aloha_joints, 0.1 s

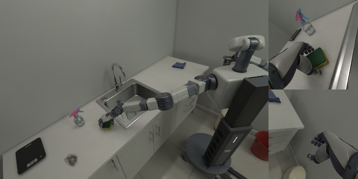R joints 58 58 -44 139 44 -106 71, 469 -250 1043, 15 -4 -99, 96 -24 15, 42, tips 15 18 124, 21 75 125, 4 75 125, -12 76 122, -28 77 110. L joints 83 118 -110 48 90 -27 27, 17 975 935, 1 20 -98, -6 -98 -20, 81, tips 15 1 125, 21 -94 125, 4 -95 125, -13 -95 122, -27 -93 108. Torso joints 678. Camera -648 694 1755, 79 2 -61, -6 -99 -12
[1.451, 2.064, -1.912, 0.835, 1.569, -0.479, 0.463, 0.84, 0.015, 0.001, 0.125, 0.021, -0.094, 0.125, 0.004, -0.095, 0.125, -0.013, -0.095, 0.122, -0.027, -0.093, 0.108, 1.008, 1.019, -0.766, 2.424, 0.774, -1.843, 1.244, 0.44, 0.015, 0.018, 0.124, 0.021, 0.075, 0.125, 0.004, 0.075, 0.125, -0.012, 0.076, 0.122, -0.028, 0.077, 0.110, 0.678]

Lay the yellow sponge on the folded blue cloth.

[1.451, 2.065, -1.912, 0.835, 1.569, -0.479, 0.463, 0.62, 0.015, -0.010, 0.124, 0.021, -0.082, 0.125, 0.004, -0.083, 0.125, -0.013, -0.084, 0.122, -0.028, -0.081, 0.109, 1.008, 1.019, -0.765, 2.424, 0.774, -1.843, 1.244, 0.44, 0.015, 0.018, 0.124, 0.021, 0.075, 0.125, 0.004, 0.075, 0.125, -0.012, 0.076, 0.122, -0.028, 0.078, 0.110, 0.678]
